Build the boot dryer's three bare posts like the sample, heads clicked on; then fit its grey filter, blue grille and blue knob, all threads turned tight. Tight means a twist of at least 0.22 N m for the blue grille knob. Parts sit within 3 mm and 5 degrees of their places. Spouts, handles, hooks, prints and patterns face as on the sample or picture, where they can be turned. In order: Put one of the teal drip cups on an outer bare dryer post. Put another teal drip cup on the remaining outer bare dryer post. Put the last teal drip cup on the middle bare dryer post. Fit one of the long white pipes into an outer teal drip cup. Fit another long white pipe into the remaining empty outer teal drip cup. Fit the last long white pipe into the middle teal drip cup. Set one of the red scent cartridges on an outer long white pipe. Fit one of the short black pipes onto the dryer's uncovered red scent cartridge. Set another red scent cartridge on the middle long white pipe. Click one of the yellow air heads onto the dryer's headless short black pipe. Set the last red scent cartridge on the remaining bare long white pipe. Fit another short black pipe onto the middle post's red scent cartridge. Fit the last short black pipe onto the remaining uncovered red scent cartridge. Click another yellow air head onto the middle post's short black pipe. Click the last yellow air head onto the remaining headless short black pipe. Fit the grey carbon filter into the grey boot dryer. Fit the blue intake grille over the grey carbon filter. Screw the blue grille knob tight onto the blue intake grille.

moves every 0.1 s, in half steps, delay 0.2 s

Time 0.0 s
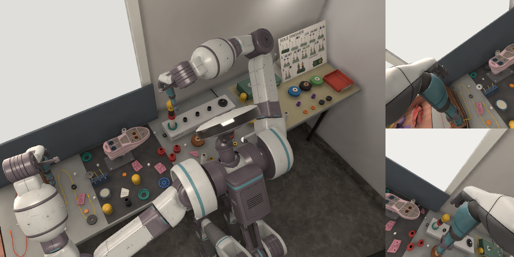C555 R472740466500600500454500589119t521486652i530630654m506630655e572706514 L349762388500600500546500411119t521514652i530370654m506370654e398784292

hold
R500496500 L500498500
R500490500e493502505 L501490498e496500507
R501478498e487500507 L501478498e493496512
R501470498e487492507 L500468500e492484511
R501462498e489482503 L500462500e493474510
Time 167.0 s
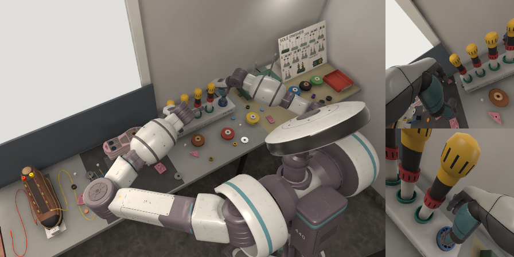C555 R536826543500600500427501568069t525507654i534596654m509596654e653774465 L475786460500600500558500418035t524480639i523404641m509446593e420739346

R547502534t492509499
R558502504t491502500
R552504474t492496500
R528506452t495491501
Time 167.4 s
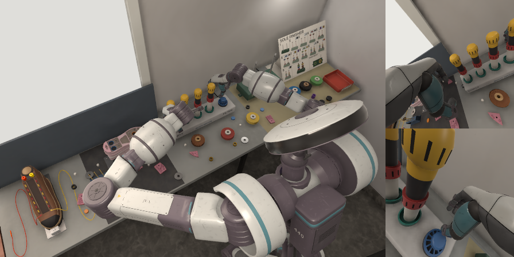C555 R540826551500600500427500568047t526529652i534596654m509596654e650773467 L475786460500600500558500418035t524480639i523404641m509446593e420739346

R503506442t499487501
R497502452t503486502
R501502466t510488502
R504498486t509495501
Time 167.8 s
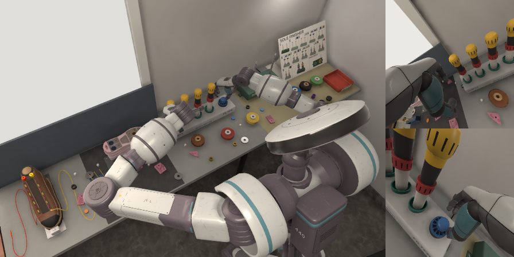C555 R546826543500600500427500568053t511523652i534596654m509596654e660773463 L476786461500600500558500418035t524480639i523404641m509446593e420739346

Rt504501500
Rt501503500
R500502500
Rt499502500
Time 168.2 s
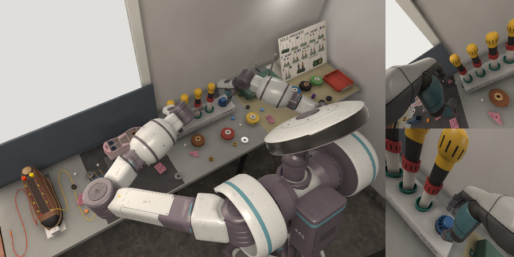C555 R546826540500600500427500568059t522517653i534596654m509596654e662774462 L475786460500600500558500418035t524480639i523404641m509446593e420739346

R496500502
R489500507
R471502502t500501500
R454502496e464502510
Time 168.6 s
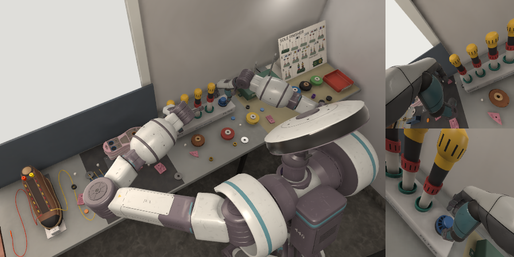C555 R546826541500600500427500568057t521519653i534596654m509596654e662774462 L475786460500600500558500418035t524480639i523404641m509446593e420739346

R446500506t502505500
R449498524t503510500
R469500542t502516499
R488500553t499522499
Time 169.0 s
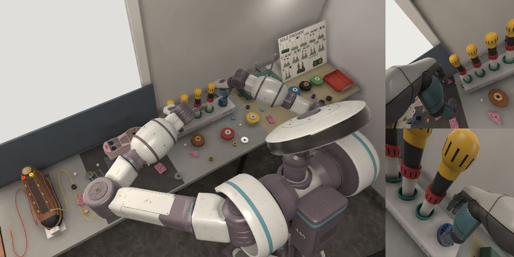C555 R538826541500600499427501568071t521505653i534596654m509596654e655774464 L476786460500600500558500418035t524480639i523404641m509446593e420739346

R518500552t494519498
R539502541t492510499
R531500530t496504500
R511494520t498497501
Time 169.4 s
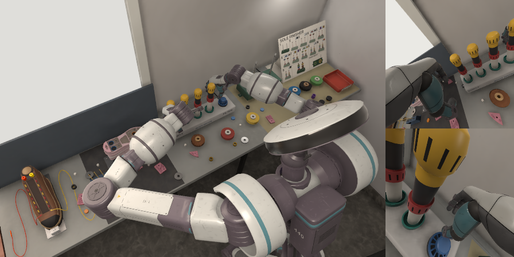C555 R537827550500600499427501568049t523527652i534596654m509596654e648773467 L475786460500600500558500418035t524480639i523404641m509446593e420739346

R498476511t500492501
R500460500t501491501
R511466474
R525488450
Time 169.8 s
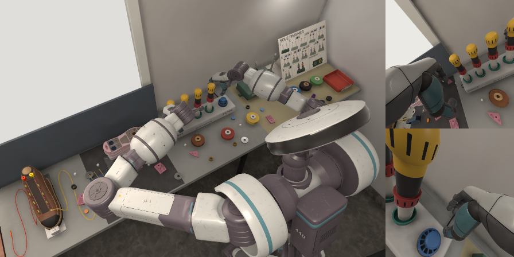C555 R540823554500600500427500568052t520524653i534596654m509596654e649772467 L475786460500600500558500418035t524480639i523404641m509446593e420739346

R535502435
R532500437e560500479
R519500460
hold
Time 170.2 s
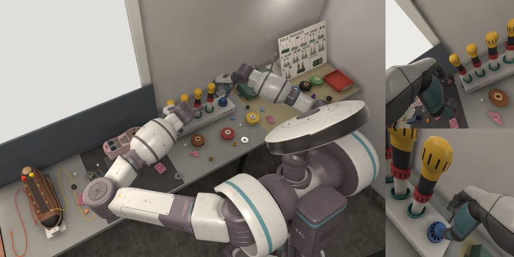C555 R545821544500600500427500568056t521520653i534596654m509596654e658771465 L475786460500600500558500418035t524480639i523404641m509446593e420739346

R498502499
hold
R501504498t500503500i500499500m500499500
R507520492t500506500i500495500m500496500
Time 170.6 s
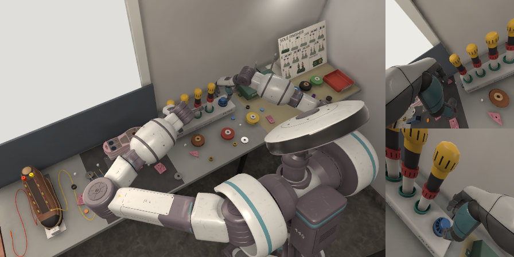C555 R546821540500600500427500568056t521520653i534596654m509596654e663771463 L475786460500600500558500418035t524480639i523404641m509446593e420739346

R511536488498496499500
R509532492498470499500t500505500i500495500m500496500e515482506
R504512498500442500500t500504500i500495500m500496500
R502498504499428502500t500504500m500496500
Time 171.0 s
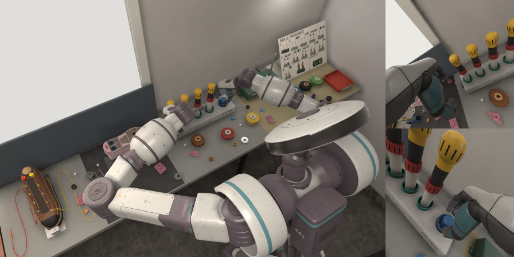C555 R548826538501600499425501566047t521525653i534592654m509593654e664772462 L475786460500600500558500418035t524480639i523404641m509446593e420739346

R500500500499426502500t500504500i500496500m500496500
R499498502499426502500t500504500i500496500m500496500
R497500501499420502500t500504500i500496500m500496500
R497498501497416501500t500504500i500496500m500496500
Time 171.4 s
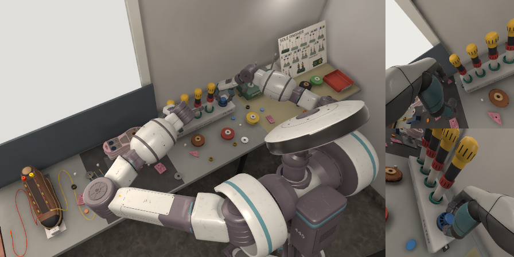C555 R548826539500600500402501521037t521530653i534587654m509588654e663767466 L475786460500600500558500418035t524480639i523404641m509446593e420739346

R497498501498434499500t500505500i500496500m500496500
R497498501500466500500t500501500i500495500m500496500
Rt499500499i499500500m500496500
Rt499507498i499498499m500499499
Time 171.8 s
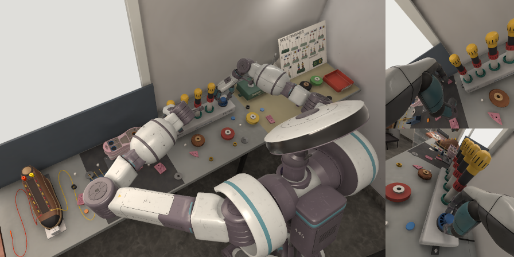C555 R548826539500600500404500472030t522533654i534583655m509583654e651766471 L475786460500600500558500418035t524480639i523404641m509446593e420739346

R500500500498522499500t500517496i499494498m500496498
R500500500498556499500t501519496i500492498m500495498
R500498500500580500500
R500498500502586501500t504518495i499493498m500493497e557532461
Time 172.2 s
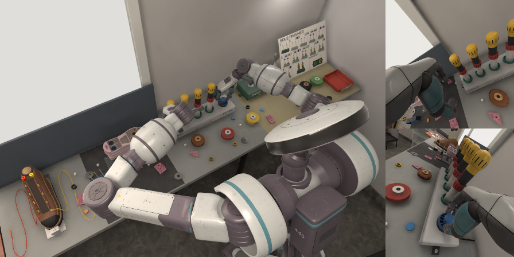C555 R548826539500600499402500481028t521534653i534581654m509582654e650766471 L475786460500600500558500418035t524480639i523404641m509446593e420739346

R498498499502586501500t506521494i498491498m499491497e528564447
R496498500502586501500t507523493i497490497m499489496e499594435
R497498501502578501500t509523493e475596435
R501498503502550501500
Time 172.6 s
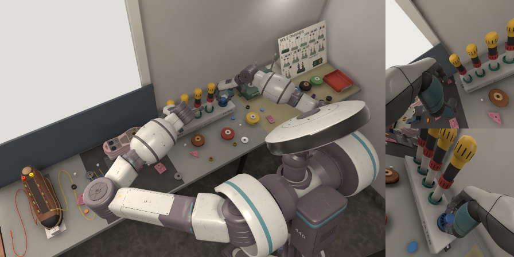C555 R548826538500600499408501540026t516535653i535580654m509583654e661773463 L475786460500600500558500418035t524480639i523404641m509446593e420739346

Rt513523493
hold
Rt515523493
R499498502499512497500
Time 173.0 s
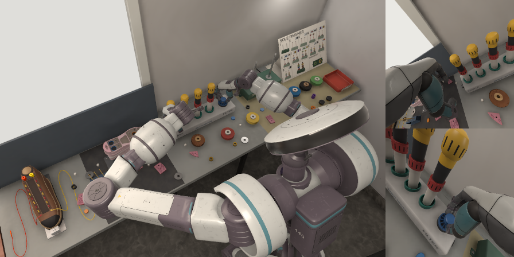C555 R548826538499600499423500564026t514535652i534580654m509582654e658785454 L475786460500600500558500418035t524480639i523404641m509446593e420739346

R499498502499546497500e477528484
R499498502499576497500t515523494i497490497
R498498499501564498500
R498498499501532498500t517523494i497489497
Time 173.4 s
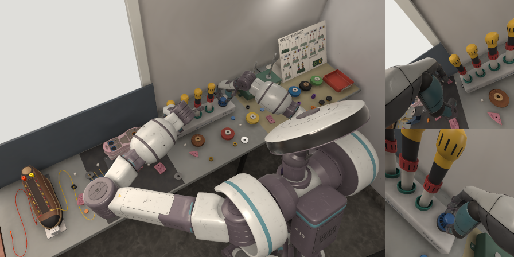C555 R548826539499600499437500578025t515535652i535581654m508581653e657787453 L475786460500600500558500418035t524480639i523404641m509446593e420739346

hold
Rt518524493m500493497
R498498499499504497500
R497498498499538497500
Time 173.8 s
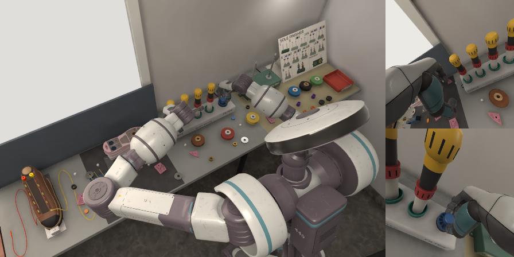C555 R548826539499600500454500589025t516535652i534581654m508580653e653792450 L475786460500600500558500418035t524480639i523404641m509446593e420739346

R496498500498578499500
R495498497500572500500i497486496m500494498
R490498497501536498500t507522494i498489497
hold
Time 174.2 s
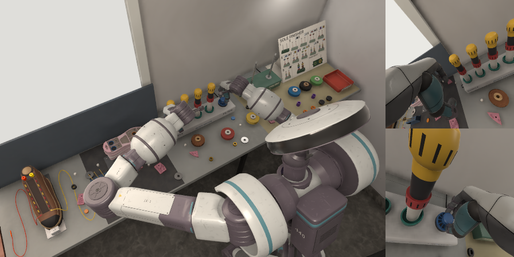C555 R549826539499600499485501599023t516536652i534582655m508576651e647795448 L476786460500600500558500418035t524480639i523404641m509446593e420739346

hold
Rt509517495i498490497
R490496497t504507499i499496499m500499500
Rt501500500i500501500m500501500
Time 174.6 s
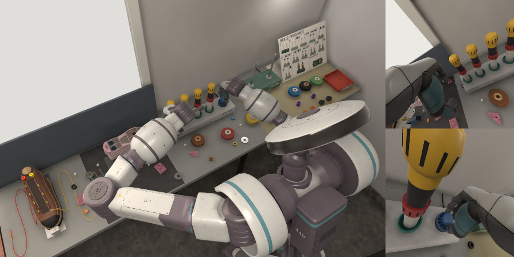C555 R549826539500600500493500600021t513537652i534582654m508576652e643797447 L476786460500600500558500418035t524480639i523404641m509446593e420739346

Rt501499500
R490496497i500501500m500501500
R492494498t502500500i500501500
R495486497t502499500i500503500m500501499
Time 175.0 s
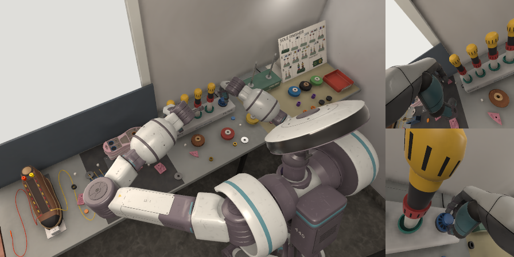C555 R549826539500600500494500600026t511534652i534583655m508578652e643797447 L475786460500600500558500418035t524480639i523404641m509446593e420739346

R498472496t504494500i500506500m501506500
R502456492t507491501i500507500m501511501
R513444485t507493501i500504500e515484513
R533444466m500505502
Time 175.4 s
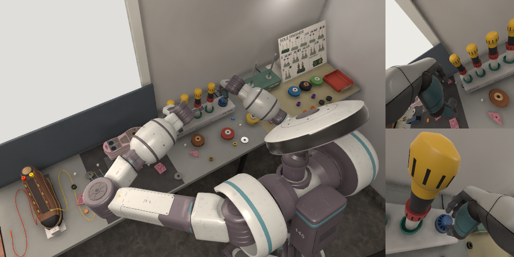C555 R548822539500600500493500600034t514531652i534588655m509582652e642797448 L475786460500600500558500418035t524480639i523404641m509446593e420739346

R552448449t503500500i499500500m500501501
R562460437
R563464435t501500500
R563470435
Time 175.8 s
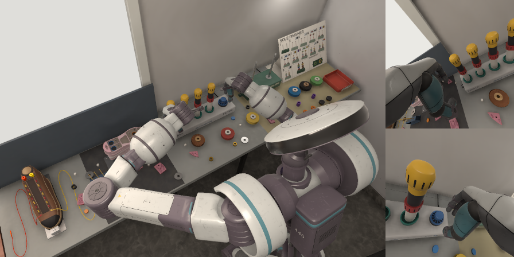C555 R556810531500600500493500600044t520526653i534590655m509590654e649795448 L475786460500600500558500418035t524480639i523404641m509446593e420739346

R558476439e566492478
R548484454
R534490469
R517496482
